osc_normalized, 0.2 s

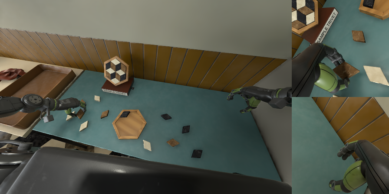R 396 -401 216, -1 -1 -100, 94 35 -1, 61, tips 15 9 124, 24 84 126, 7 85 125, -10 40 66, -21 39 59. L 314 454 73, -4 5 -100, -80 60 7, 34, tips 15 -21 124, 24 -71 125, 7 -70 125, -10 -41 57, -21 -40 52. Base. Head 7 54. Camera 93 9 624, 58 7 -81, 12 -99 0

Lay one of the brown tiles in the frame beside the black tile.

[0.001, -0.002, -0.001, 0.000, 0.000, 0.000, -0.27, 0.000, 0.000, 0.000, 0.000, 0.000, 0.000, 0.000, 0.000, 0.000, 0.000, 0.000, 0.000, 0.000, 0.000, 0.000, -0.013, -0.303, -0.006, 0.002, 0.024, -0.095, 0.58, 0.000, 0.000, 0.000, 0.000, 0.000, 0.000, 0.000, 0.000, 0.000, 0.000, 0.000, 0.000, 0.000, 0.000, 0.000, 0.000, 0.000, 0.000, 0.000, 0.000]
